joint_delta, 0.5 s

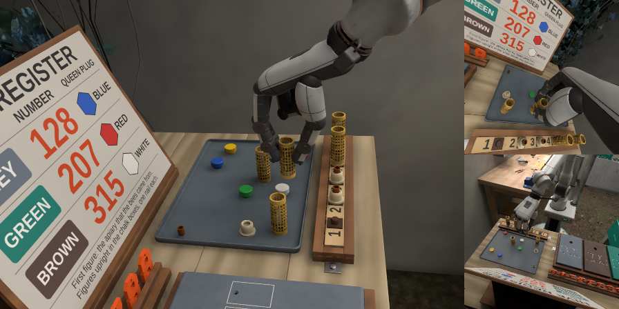R joints 14 -2 119 -9 27 -2, 608 -118 112, 5 0 -100, 95 -29 5, 14, tips 21 48 176, 33 83 178, 8 84 177, -15 60 80, -32 60 72. Torso joints 431. Camera 479 542 498, 28 -82 -50, -96 -27 -9

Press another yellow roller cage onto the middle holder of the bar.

R555404597390514652486t503528490i497484494m500488494r500502499l501500500
